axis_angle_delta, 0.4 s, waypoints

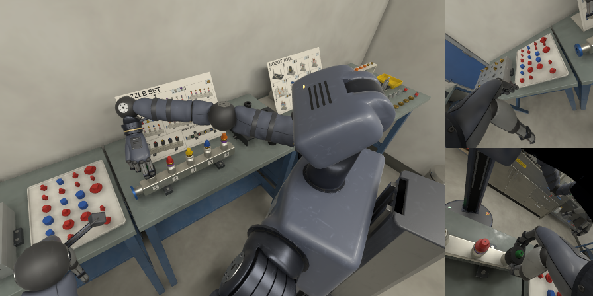R 569 56 126, 0 0 -100, -80 60 0, 37, tips 15 19 125, 24 71 126, 6 72 126, -10 40 66, -22 39 59. L 471 389 168, 0 0 -100, -100 0 0, 96, tips 15 12 123, 21 -106 124, 4 -106 125, -13 -107 122, -28 -104 102. Base. Camera 56 359 761, 39 -60 -70, -83 -56 1

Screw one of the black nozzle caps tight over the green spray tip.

right position: 0.0 0.0 0.0; rotation: -0.01 0.01 -1.00 4.5; gripper: 2.0; thumb: 0.0 1.4 -0.3; index: -0.1 -0.7 -0.2; middle: 0.0 -0.6 -0.2; ring: 0.0 0.0 -0.2; little: 0.1 0.0 -0.2
left position: 0.0 0.0 0.0
base: 0.0 0.0 0.0
